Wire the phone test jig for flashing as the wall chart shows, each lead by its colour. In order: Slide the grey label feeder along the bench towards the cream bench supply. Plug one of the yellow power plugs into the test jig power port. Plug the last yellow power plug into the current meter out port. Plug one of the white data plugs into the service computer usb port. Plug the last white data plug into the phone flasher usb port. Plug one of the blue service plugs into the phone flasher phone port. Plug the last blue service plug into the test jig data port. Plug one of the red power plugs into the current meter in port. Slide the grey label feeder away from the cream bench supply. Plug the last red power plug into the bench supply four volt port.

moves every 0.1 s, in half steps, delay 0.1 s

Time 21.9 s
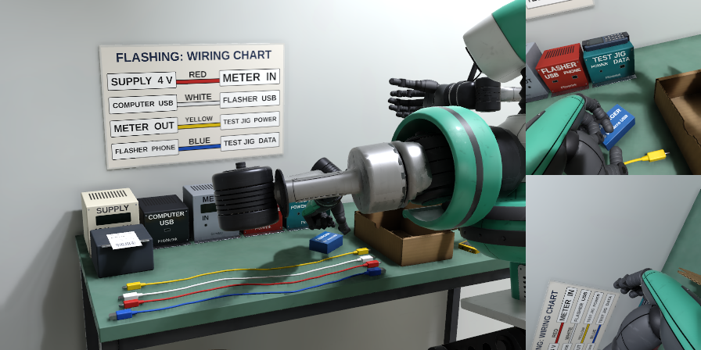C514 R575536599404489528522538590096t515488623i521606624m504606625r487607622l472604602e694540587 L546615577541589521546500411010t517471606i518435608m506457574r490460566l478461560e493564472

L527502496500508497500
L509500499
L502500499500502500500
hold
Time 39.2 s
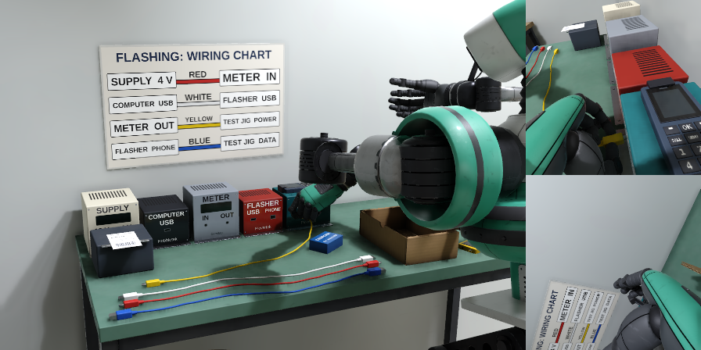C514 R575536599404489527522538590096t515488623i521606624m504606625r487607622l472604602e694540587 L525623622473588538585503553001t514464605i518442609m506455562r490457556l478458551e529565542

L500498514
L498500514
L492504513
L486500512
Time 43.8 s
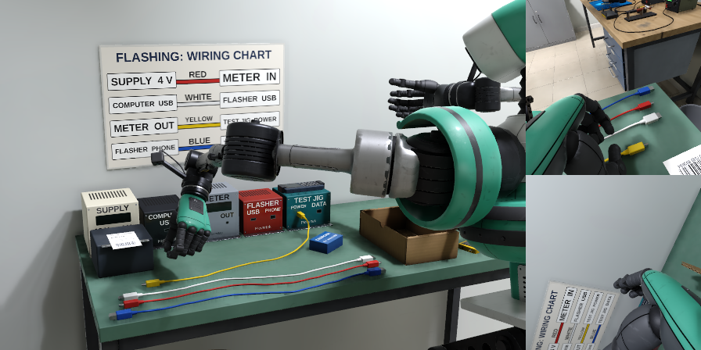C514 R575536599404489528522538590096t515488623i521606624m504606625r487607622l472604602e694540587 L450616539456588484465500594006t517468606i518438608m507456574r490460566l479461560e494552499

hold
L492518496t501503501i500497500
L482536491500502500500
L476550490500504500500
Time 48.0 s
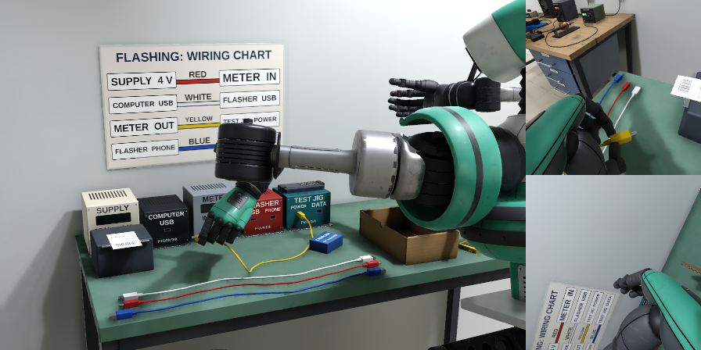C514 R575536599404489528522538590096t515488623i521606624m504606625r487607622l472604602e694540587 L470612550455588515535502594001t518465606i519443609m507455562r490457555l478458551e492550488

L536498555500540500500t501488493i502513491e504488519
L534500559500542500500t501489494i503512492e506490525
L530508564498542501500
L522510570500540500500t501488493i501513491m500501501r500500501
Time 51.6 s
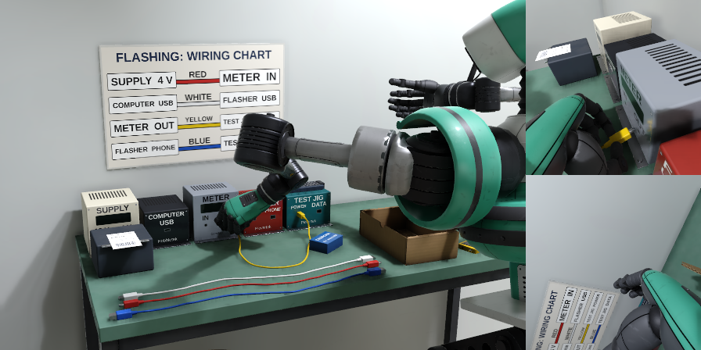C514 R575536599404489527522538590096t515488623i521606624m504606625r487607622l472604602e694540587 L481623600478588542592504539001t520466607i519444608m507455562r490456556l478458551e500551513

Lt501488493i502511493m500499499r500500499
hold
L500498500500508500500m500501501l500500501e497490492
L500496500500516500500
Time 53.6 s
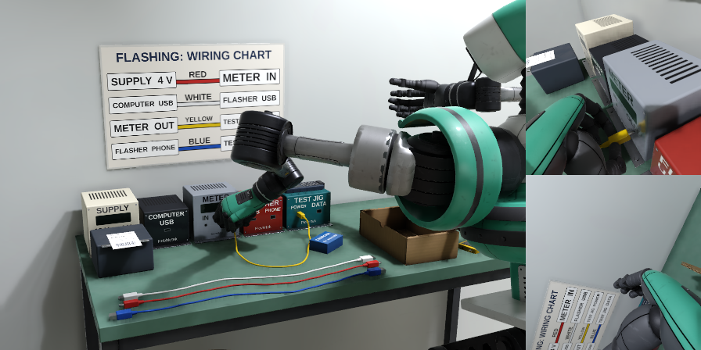C514 R575536599404489527522538590096t515488623i521606624m504606625r487607622l472604602e694540587 L481622602485589544597503526001t518466607i518443608m507455563r490456556l477458551e499549510

hold
hold
L501498504
L502500499
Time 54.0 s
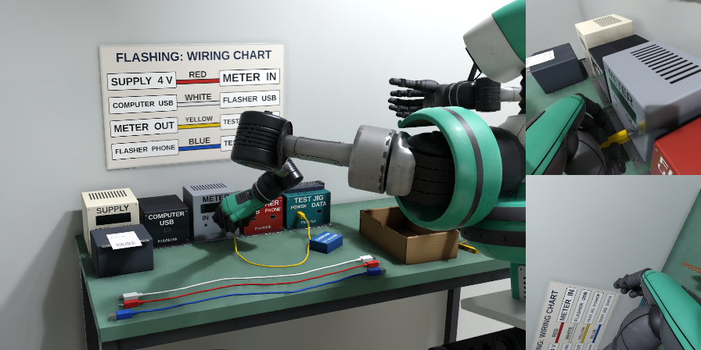C514 R575536599404489527522538590096t515488623i521606624m504606625r487607622l472604602e694540587 L480622602485589544597503526001t518466607i518443609m507455563r490456556l477458551e499549510

L504500492
L505498487
L505498489t502479486i505519485m500500499r500500499
Lt502483490i504516489m500499498l501500499
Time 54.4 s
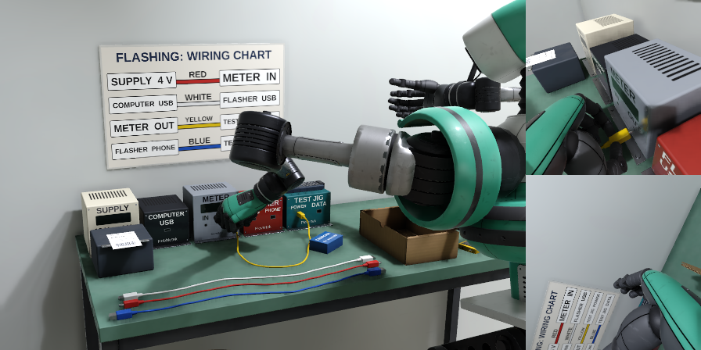C514 R575536599404489528522538590096t515488623i521606624m504606625r487607622l472604602e694540587 L481622601485588544597503525001t520466607i518444608m507455563r490456556l477458551e498549509

Lt501487493i503512492r500499498
Lt501488494i503511493r500500499
L500500500m500500501
L496504501
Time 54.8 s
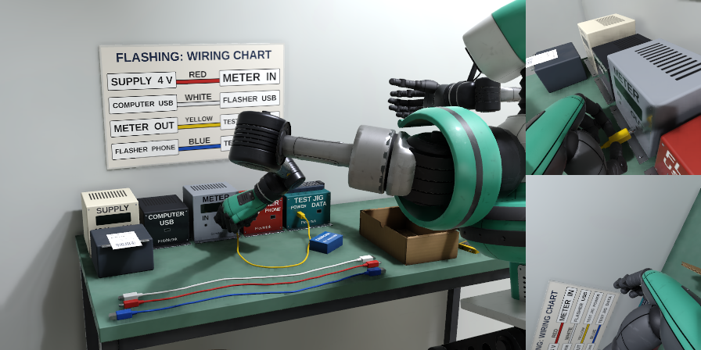C514 R575536599404489528522538590096t515488623i521606624m504606625r487607622l472604602e694540587 L482622600485588544597503526002t519466607i518444608m507454561r490456554l478458550e498549508

L493510500
L493508505m500501501r500500501l500500501
L496502508
L497496509
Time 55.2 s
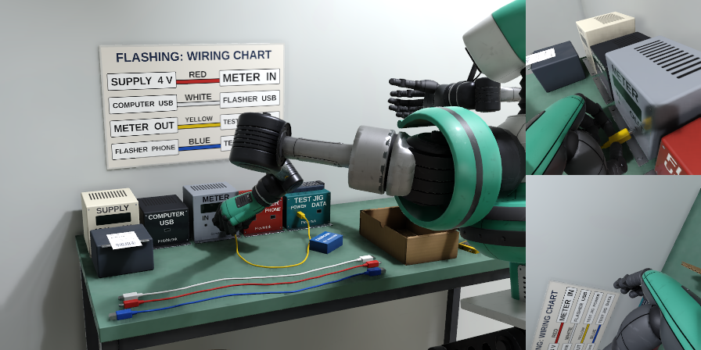C514 R575536599404489528522538590096t515488623i521606624m504606625r487607622l472604602e694541587 L480624601485588544597503526001t519466607i519444608m507455562r490457555l478458550e498550509

L499496508
Lt501487493i503512492
Lt501484491i503515490
Lt502481489i504517488
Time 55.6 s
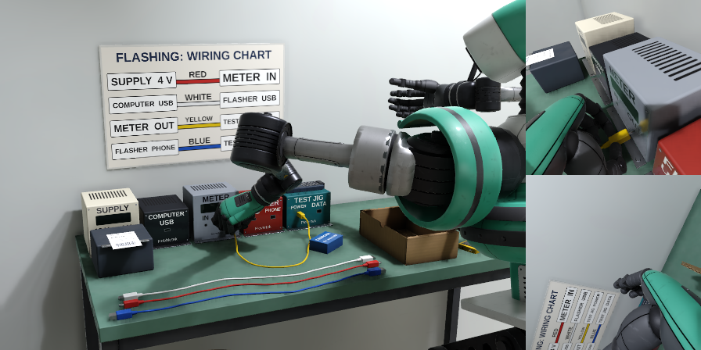C514 R575536599404489527522538590096t515488623i521606624m504606625r487607622l472604602e694540587 L480624601485589544597503526001t519466607i518444608m507455563r490457555l478458551e499550510

Lt502479487i504519486
Lt503476484i505522482
L500496510t503475483
L499496513
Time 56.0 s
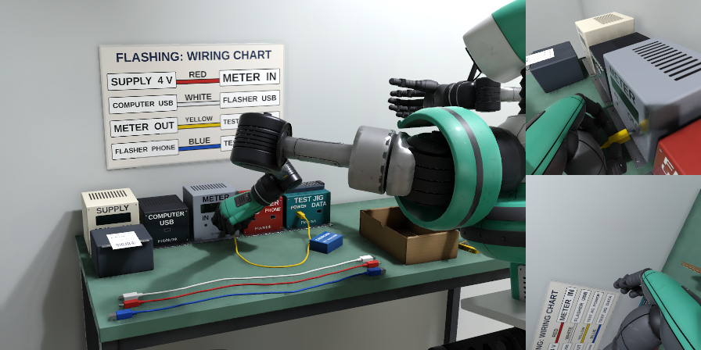C514 R575536599404489527522538590096t515488623i521606624m504606625r487607622l472604602e694540587 L480624601485589544596503526001t519466607i519444608m507455563r490457555l478458551e498550510

hold
hold
hold
L501496504
L503498500
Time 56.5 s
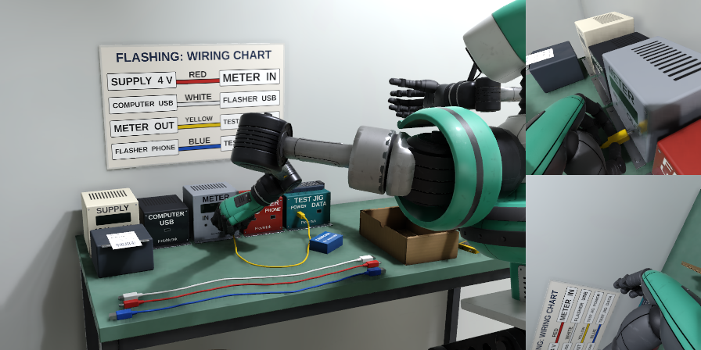C514 R575536599404489527522538590096t515488623i521606624m504606625r487607622l472604602e694540587 L480624601485589544596503526001t518466607i519444608m507455563r490457555l478458551e499550510

L505498494
L506496488
L505498489t503476484i505521483
L501498494t503480488i504518486m500499499r499500499l500500499
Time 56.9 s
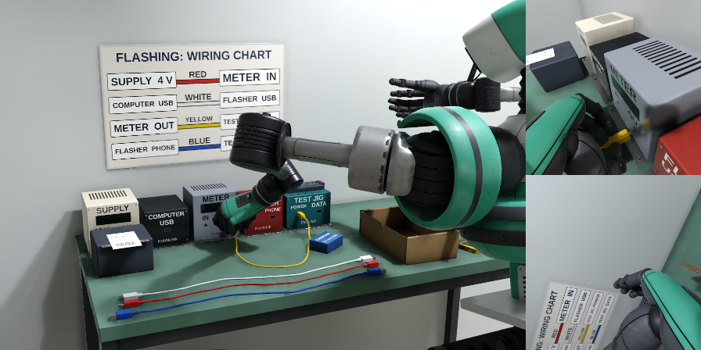C514 R575536599404489528522538590096t515488623i521606624m504606625r487607622l472604602e694540587 L481624600485588544597503526001t518466607i519444608m507455563r490457555l478458551e498550509

Lt502485491i503514490m500499498r499499498
Lt501488493i502512492m500499499r500500499
L501498502l501500500
L505488504m500501501r500500501
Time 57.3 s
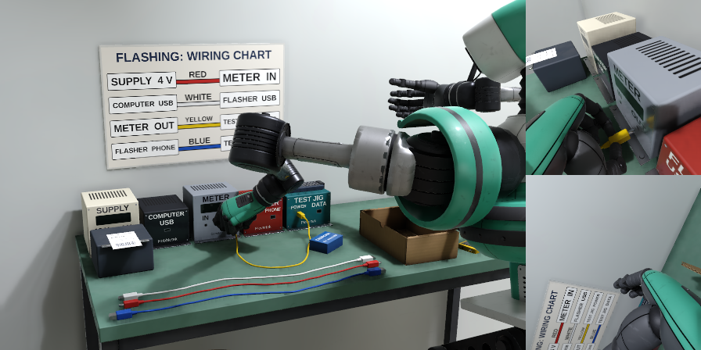C514 R575536599404489528522538590096t515488623i521606624m504606625r487607622l472604602e694541587 L481624600485588544597503526002t519466607i520444608m507454561r490456554l477458550e498550508

L506480505
L503486508
L500496510
L497498509
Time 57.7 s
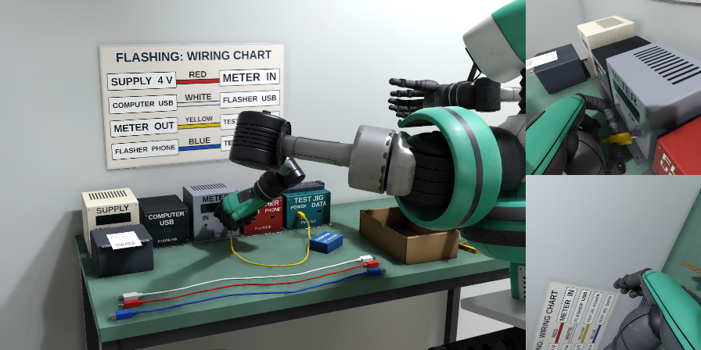C514 R575536599404489528522538590096t515488623i521606624m504606625r487607622l472604602e694540587 L481621601485588544597503526001t518466607i525445608m507455562r490456555l478458550e498549509

L499496508t503488493i496512491l500500501
hold
Lt505486493i498513490
Lt505484491i499515489
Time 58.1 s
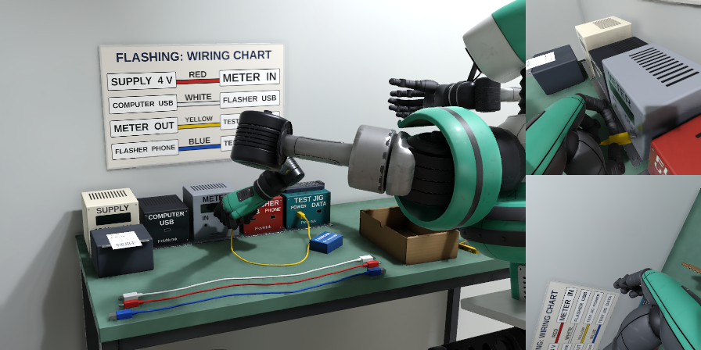C514 R575536599404489527522538590096t515488623i521606624m504606625r487607622l472604602e694540587 L481621602485589544597503526001t517466606i523444608m507455562r490456555l478458551e499549510

Lt505481489i502517487
Lt505479487i504519486
Lt505477485i504521484
L498498504t505474483i505522482
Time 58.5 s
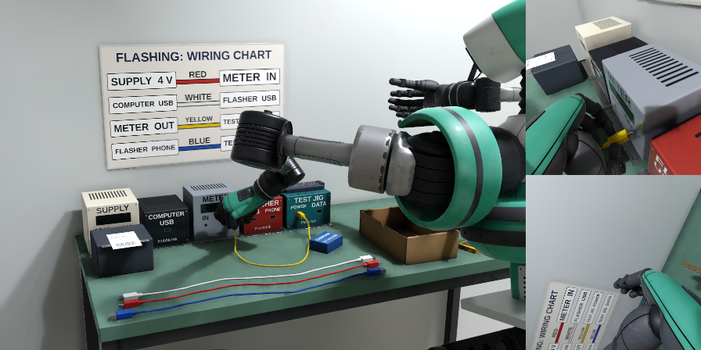C514 R575536599404489527522538590096t515488623i521606624m504606625r487607622l472604602e694540587 L481621602485588544597503526002t518466607i519444608m507455562r490456555l478458551e499549510

L496498508i505522482
L497498509
Lt506475483
hold
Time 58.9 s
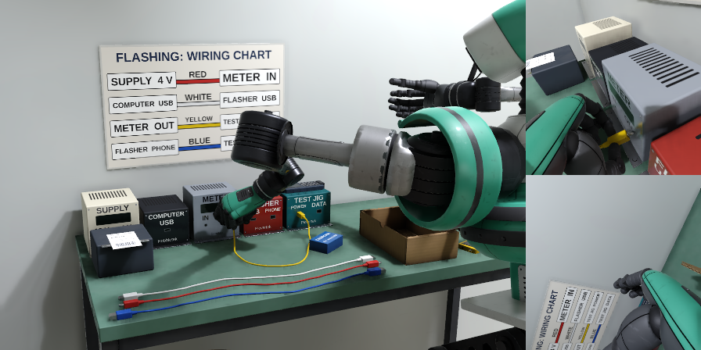C514 R575536599404489527522538590096t515488623i521606624m504606625r487607622l472604602e694540587 L481621602485589544597503526001t517466607i519443608m507455562r490456555l478458551e499549510

hold
L500498503
L500500497
L503500491
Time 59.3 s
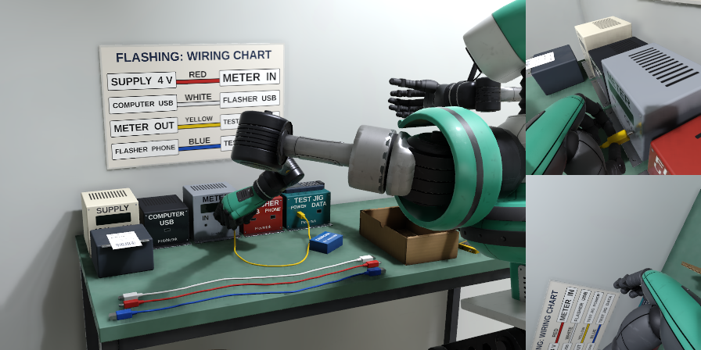C514 R575536599404489527522538590096t515488623i521606624m504606625r487607622l472604602e694540587 L481621602485588544597503526001t517466607i519444608m507455562r490456555l478458551e499549510

L505498487
L505498489t503476484i505521484
L501498494t502480488i504517488r500500499l501500499
Lt502485491i503514491m500499499l500500499
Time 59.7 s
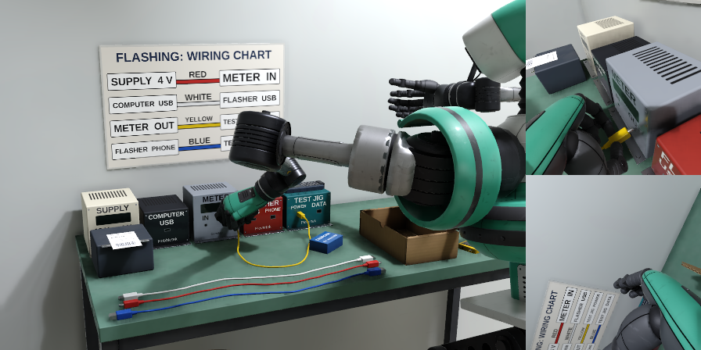C514 R575536599404489528522538590096t515488623i521606624m504606625r487607622l472604602e694540587 L482621601485588544597503526001t520466607i519444608m507455562r490456555l478458551e498549508

Lt502488493i503511493
L500500500
L497506502498508501500t501488494i501512492m500500501l501500501
L494510502498516501500i496513490r500500501
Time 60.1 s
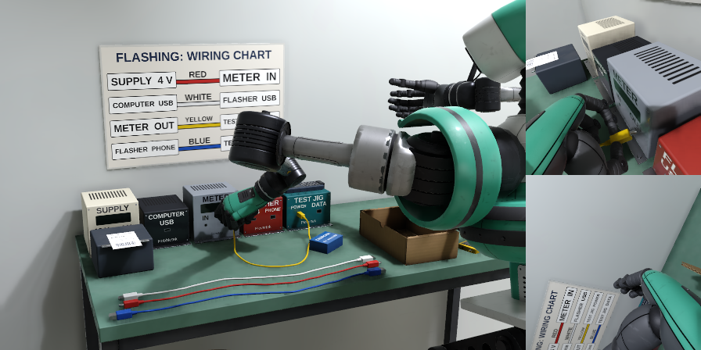C514 R575536599404489528522538590096t515488623i521606624m504606625r487607622l472604602e694541587 L482621600485588544597503526002t520466607i525444609m507454561r490456555l477458550e498549508

L494508502500512500500
L497502507i501512493
L497498509
L499496508
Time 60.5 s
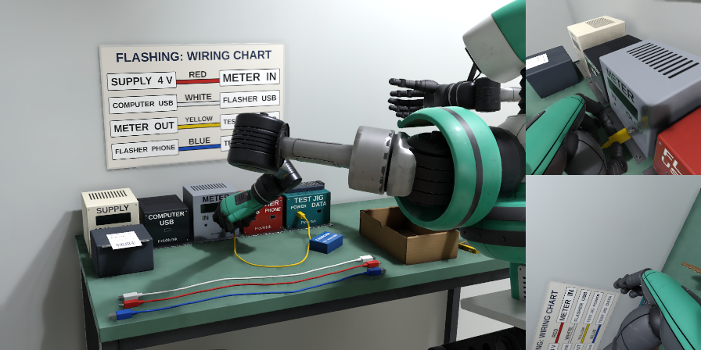C514 R575536599404489527522538590096t515488623i521606624m504606625r487607622l472604602e694540587 L481623601488589545598504518002t520466607i521444608m507454562r490456556l478458551e497550507

Lt502488494i498513491
hold
Lt504485492i499515489
Lt504482490i502516489
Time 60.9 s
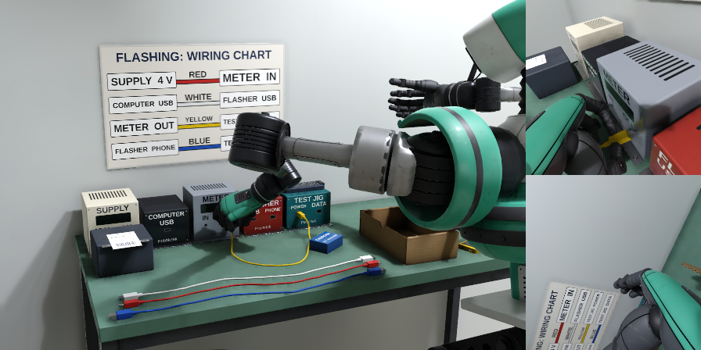C514 R575536599404489527522538590096t515488623i521606624m504606625r487607622l472604602e694540587 L481622602489589545598504518002t519466607i520444608m507454562r490456556l478458551e498550508

Lt504480488i504517488
Lt503477486i504519486
Lt503475484i505520484
L498498504t503474483i505521483
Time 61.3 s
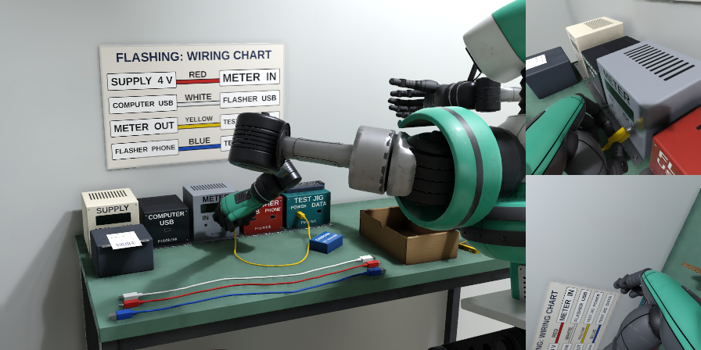C514 R575536599404489527522538590096t515488623i521606624m504606625r487607622l472604602e694540587 L481622602488589545598504518002t520466607i519444608m507454562r490456556l478458551e498550507

L497498507i505522483
L499498508
L497498507
hold
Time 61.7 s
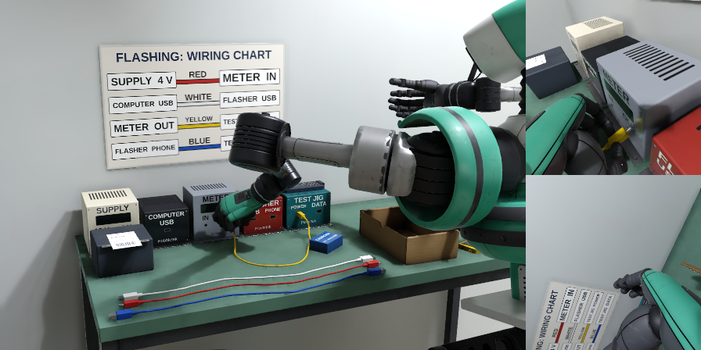C514 R575536599404489527522538590096t515488623i521606624m504606625r487607622l472604602e694540587 L481622602488589545598504518002t520466607i519444608m507454562r490456556l478458551e498550508

hold
hold
L500498510500482500500
L499500516500466500500e527498552
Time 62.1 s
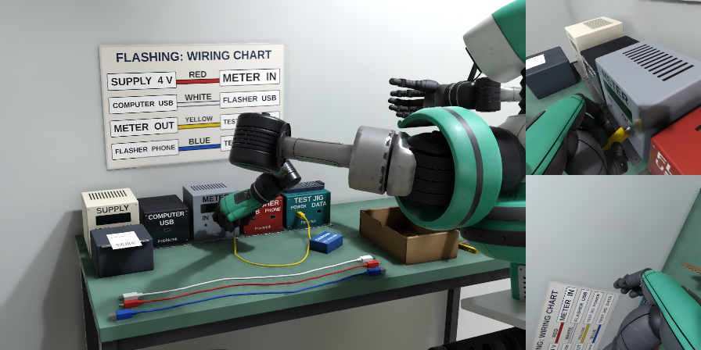C514 R575536599404489527522538590096t515488623i521606624m504606625r487607622l472604602e694540587 L481622603488589545598504518002t520466607i519444608m507454562r490456556l478458551e498550508

L499502520500466500500
L500500517500474500500
L499500508500486500500
hold
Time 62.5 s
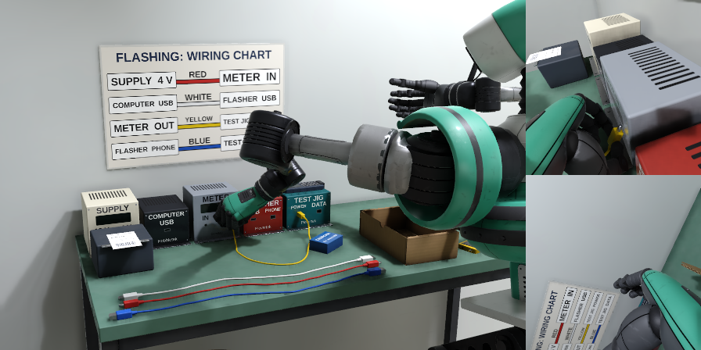C514 R575536599404489528522538590096t515488623i521606624m504606625r487607622l472604602e694540587 L480623606479588542592504539001t521465607i518444609m507454562r490456556l478458551e503551518

L500498503
hold
L498498501
L501496494
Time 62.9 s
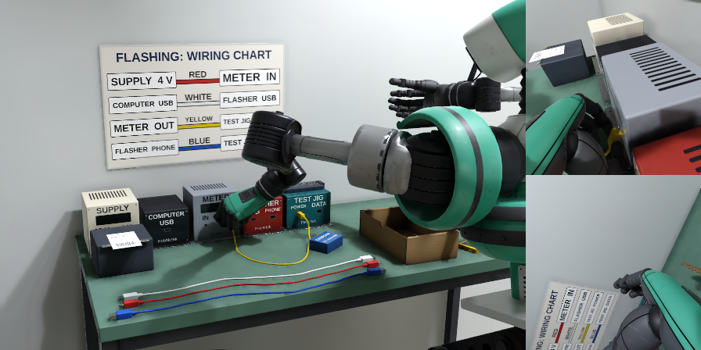C514 R575536599404489527522538590096t515488623i521606624m504606625r487607622l472604602e694540587 L480623606478588541591504541001t521465607i518444609m507454562r490456556l478458551e503551519

L506496484
L516498460t501477484i505521483
L523500435499502498500t500481487i504518486m500500499r500500499l500500499
L528504417500506497500t499485491i503514490
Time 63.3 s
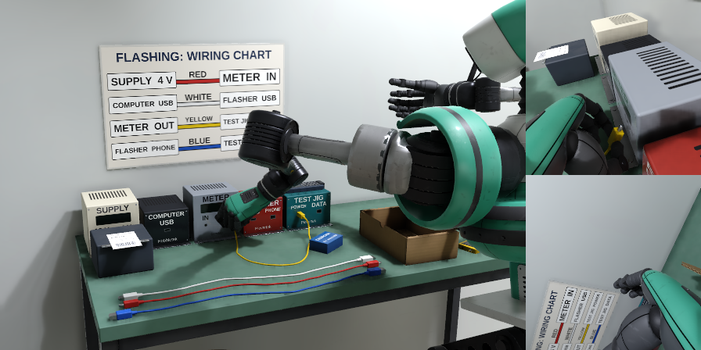C514 R575536599404489528522538590096t515488623i521606624m504606625r487607622l472604602e694540587 L482623602478588541591504541001t521465607i518444609m507454562r490456556l478458551e501550515

L530510413501506494500i503515489
L523526438501504494500t500482488i504517487
L511536473500504497500t500479486i504519485m500500501l501500501
L500536500t500480487i504519486
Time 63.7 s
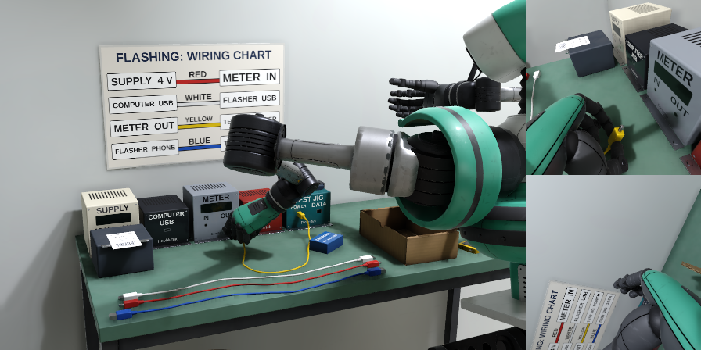C514 R575536599404489527521538590096t515488623i521606624m504606625r487607622l472604602e694540587 L488625585482588543593501537001t521466607i519444609m507454561r490456555l478458550e495550501

L496528512t499484490i503515489m499500500l501500500
L497516509t499487492i503513491m500500499
Lt499484490i503515489m500501500
Lt500482489i503517488
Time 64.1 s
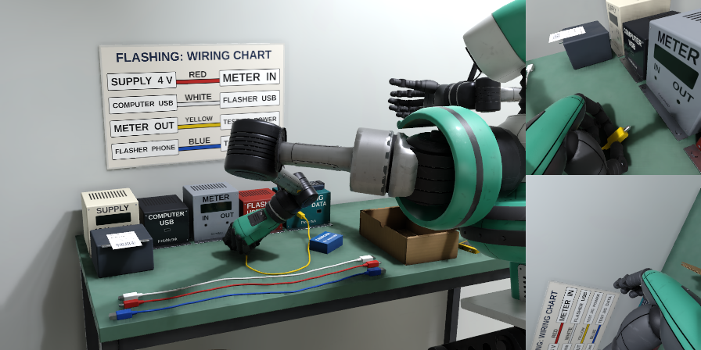C514 R575536599404489528522538590096t515488623i521606624m504606625r487607622l472604602e694540587 L487631587483589543593501536002t520466607i519444608m506454562r490456555l478458550e496552503

Lt501484491i504516489m500500501
Lt500489495i502511493m500499500
Lt500496499i501504498
Lt500501500i501500500m500500499
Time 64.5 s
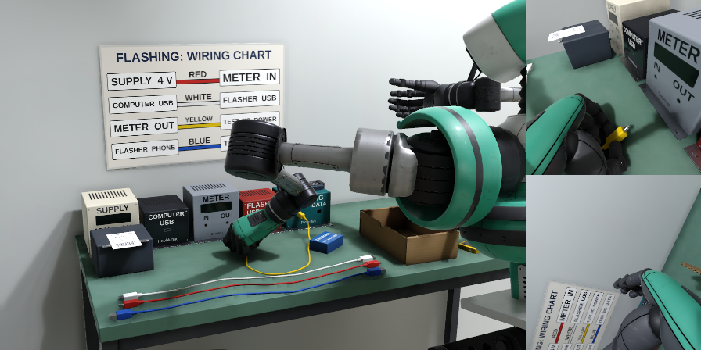C514 R575536599404489528522538590096t515488623i521606624m504606625r487607622l472604602e694540587 L487631587483589543593501536000t520465605i519444608m506455562r490456555l478458550e496552503

Lt500502500i500499500m500501500
Lt500502500i500498500
Lt500502499i499498499
Lt499506500i499493499m500500502r500501501l500501501
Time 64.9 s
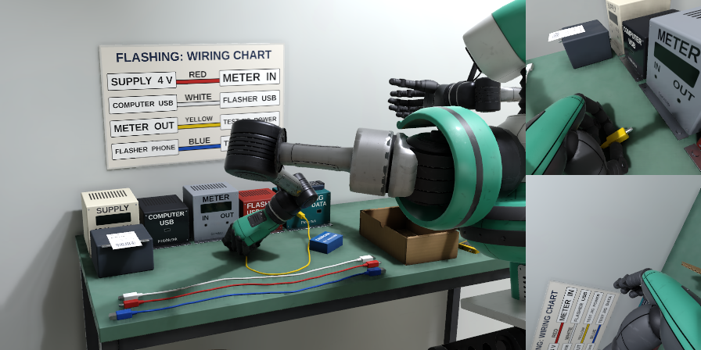C514 R575536599404489527522538590096t515488623i521606624m504606625r487607622l472604602e694540587 L487631586483589543593500536003t520467606i519442608m506455562r490456555l478458550e496552503

Lm500501506r500500504l500501503
Lt498503501m500502507r500504505l501502506
Lt499500500m500502508r500501505l500501504
Lt499499500m500500506l501503504
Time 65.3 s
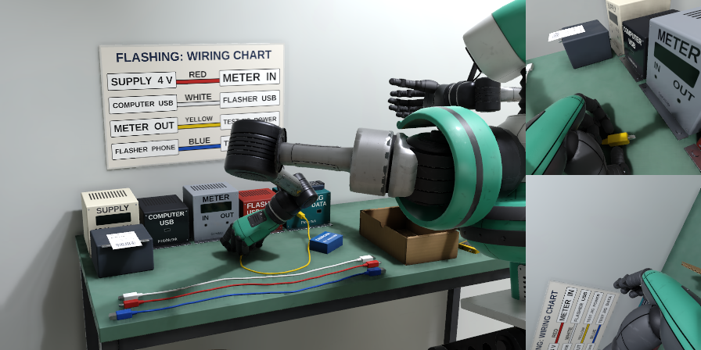C514 R575536599404489527522538590096t515488623i521606624m504606625r487607622l472604602e694540587 L487631586483589543593500536011t519472606i518435607m506456567r490458558l478459553e496552503

Lt499499500m500499505r500500502l501502503
Lr500500502l501501504
L500494500r500500502
L500490500r500500502
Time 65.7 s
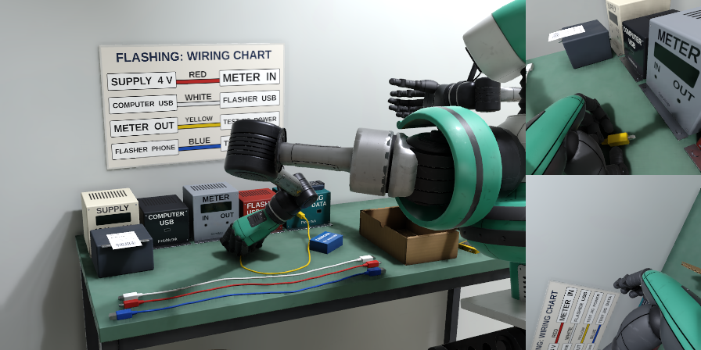C514 R575536599404489528522538590096t515488623i521606624m504606625r487607622l472604602e694540587 L487631586483589543593500536011t518471606i518435608m506456574r490459562l479462558e496552503

L500486497r500500502
L500486497
Lr500500502
L500496500r500501501
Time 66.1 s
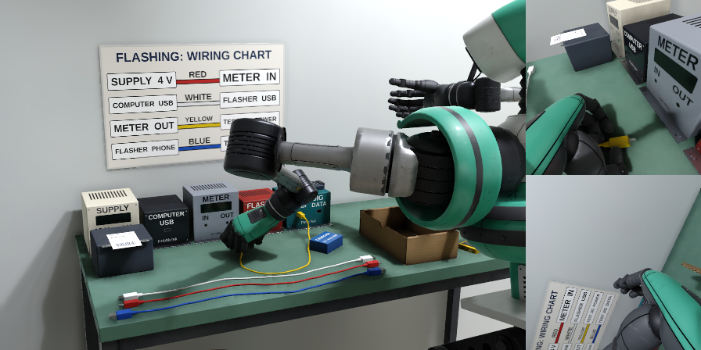C514 R575536599404489527522538590096t515488623i521606624m504606625r487607622l472604602e694540587 L487629586483589543593500536011t517471606i518435608m506456574r490459565l479461560e496551502

Lr500501501
hold
Lt500503500i500497500
Lt499507500i499494500
Lt499506501
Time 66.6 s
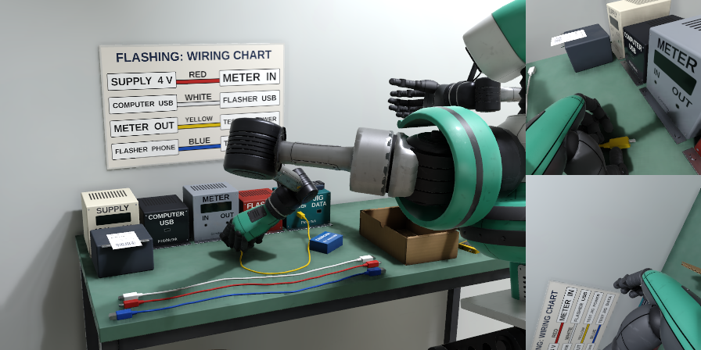C514 R575536599404489528522538590096t515488623i521606624m504606625r487607622l472604602e694540587 L487628586483589543593500536013t517473606i518433608m506456574r490460566l479461560e496551502

Lt499504500
Lt500501500
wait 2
L500502500506508501500t501495500i501505500
L499504498508516501500
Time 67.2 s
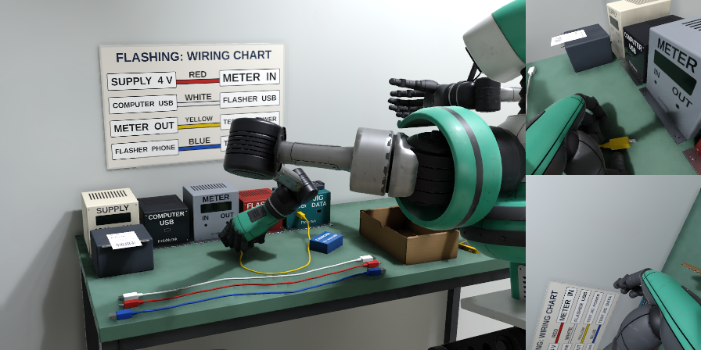C514 R575536599404489528522538590096t515488623i521606624m504606625r487607622l472604602e694540587 L487628586483589543593501536020t517478606i517429608m506456574r490460566l479461560e496551502

L498506497511524502500i500505500
L499508496514528502500t500498500i500502500
L499510496514526502500
L499512496511520502500t499501499i500502499
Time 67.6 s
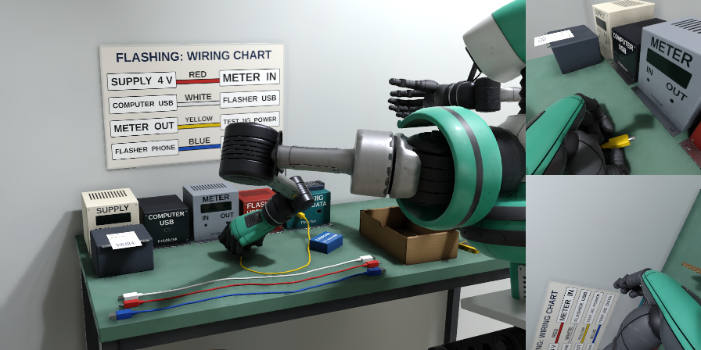C514 R575536599404489527522538590096t515488623i521606624m504606625r487607622l472604602e694540587 L487630586489585552598500521013t517473606i517434608m506456574r490460566l479461560e493553495

L500512497506512501500t500495498i501507497m500500498r500500498l500499498e497498485
L500512500t500500499i500501500m499500500r499500500l500499500
L500510500t501495499i501504499m500500498r500500499l500500499
Lt500501502i499496502m500500501r500500501l500500502
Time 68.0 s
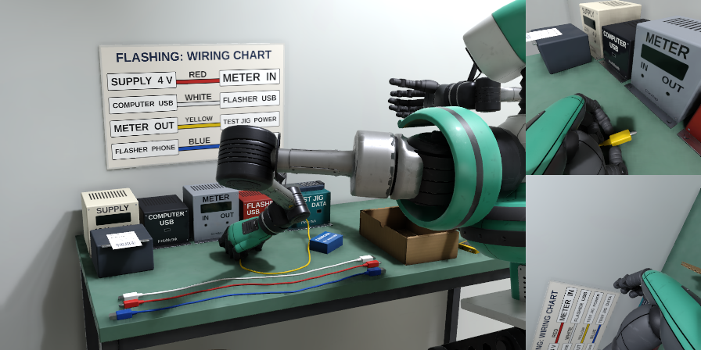C514 R575536599404489527522538590096t515488623i521606624m504606625r487607622l472604602e694541587 L487631586494582557599500511008t517470605i518438606m506456573r490460565l479461558e493553491

Lt500501501r500500501
Lr500500502l500500502
Lt500498500i500503500m500500501r500500501l500500501
Lt500496500i500505500
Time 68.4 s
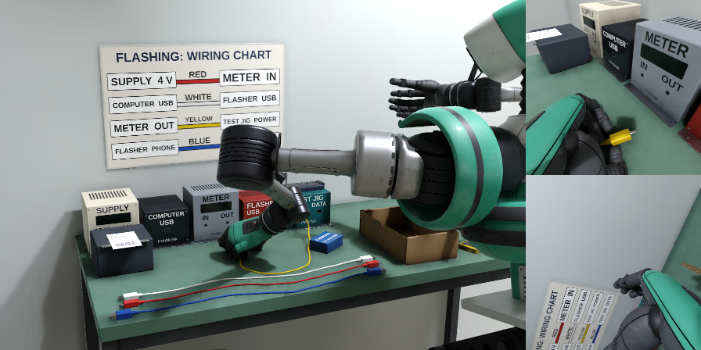C514 R576536599404489528522538590096t515488623i521606624m504606625r487607622l472604602e694541587 L488632586494582557599500511010t517471606i517435608m506456574r490460566l479461559e493553491

Lt500496500
Lt500496500i501505500
Lt500498500i501505500
Lt500498500i501505500
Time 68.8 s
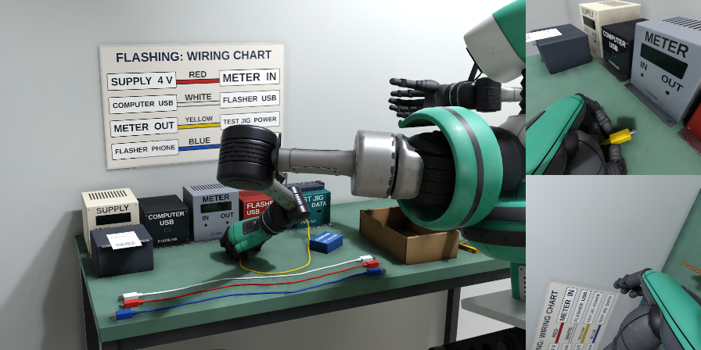C514 R576536599404489527522538590096t515488623i521606624m504606625r487607622l472604602e694541587 L488632586494582556599500511004t517467606i518440608m506457574r490460566l479461559e493553491

Lt501499499i501504498
Lt502487493i503513491m500500497r500499498l500499498
Lt503478486i504521484r500500497
Lt503476484i505523483m500500497r500500497l501500497
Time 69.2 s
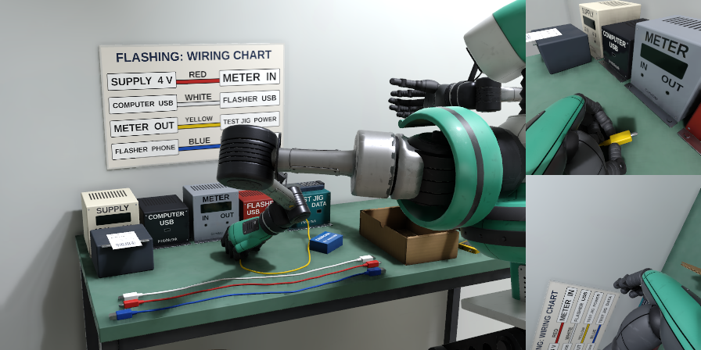C514 R575536599404489527522538590096t515488623i521606624m504606625r487607622l472604602e694541587 L488632586494582557599500511001t518466606i518443608m506456574r490460566l479461559e493553491

L500508500t503476484m500500497r500500497l501500498
Lt503475483i505524482m500500497r500500497l500500498
Li505524482m500500497r500500497l500500498
Lm500500497r500500497l500500498
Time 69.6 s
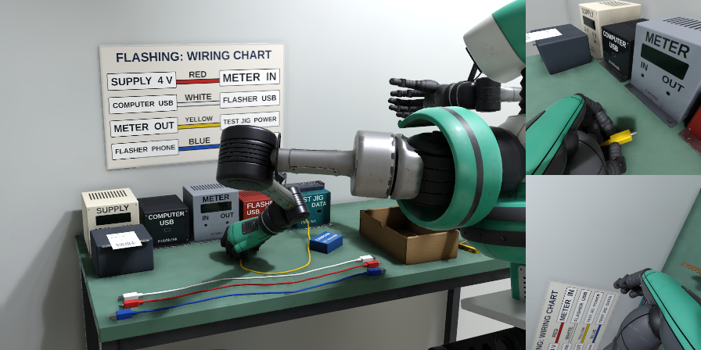C514 R575536599404489527522538590096t515488623i521606624m504606625r487607622l472604602e694541587 L487632586494582557599500511001t518465606i519443608m506456569r490460562l479460556e493553491

hold
Lt503475482m500500497r500499497l500499498
L500502500
L500492500m500500497r500499498l500499498
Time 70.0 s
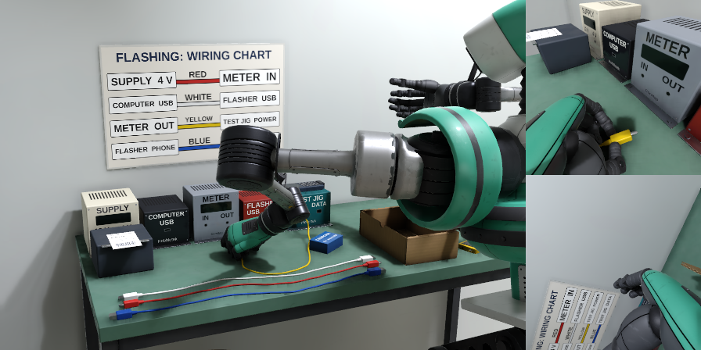C514 R575536599404489527522538590096t515488623i521606624m504606625r487607622l472604602e694540587 L487631586494582557599500511001t518465607i519443608m506456566r490460559l479460553e493553491

L500478503500496500500
L498458504497492500500t503477485i505523484m500499498r500499498l500499498
L496454508493486500500t502481488i504519487m500499498
L490468514486478500500t501485491i503516490m500499498r500499498l500499498
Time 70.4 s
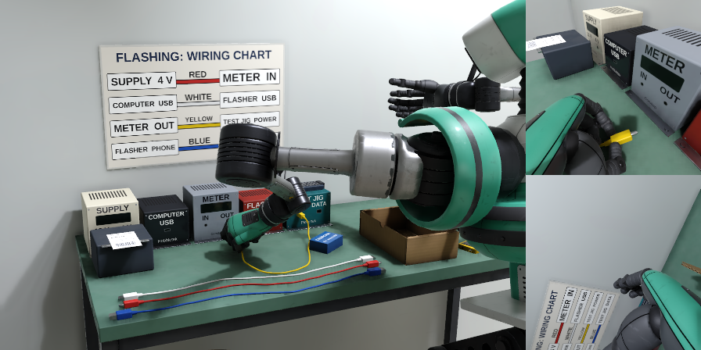C514 R575536599404489528522538590096t515488623i521606624m504606625r487607622l472604602e694541587 L487625587492583556599500515001t518465607i519443609m506456563r490459557l478459551e493552490

L490482517482472498500t501486492i503514491m500499499r499499499l500499499
L495484518481470497500t501483490i503517489r499498499
L497488524483474497500
L490502538487482499500r500499500l500500501
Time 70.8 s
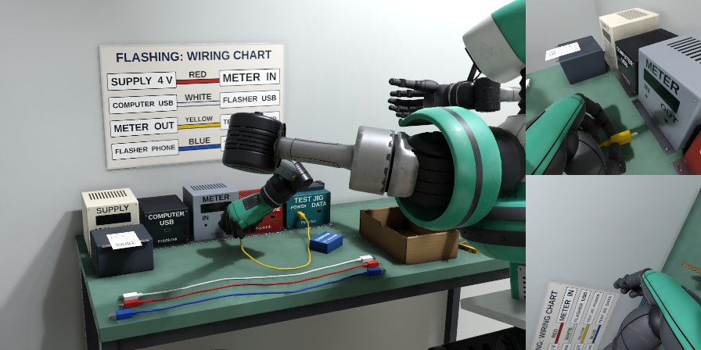C514 R575536599404489528522538590096t515488623i521606624m504606625r487607622l472604602e694540587 L485621590483589542594502534001t518466607i519444609m506455562r490457555l478457550e495549501

L486512544493490500500t501486492i502514491
L488512535t502483491i503517489m500500501
L492506520500498500500t502481489i503519487l501501500
L497502507
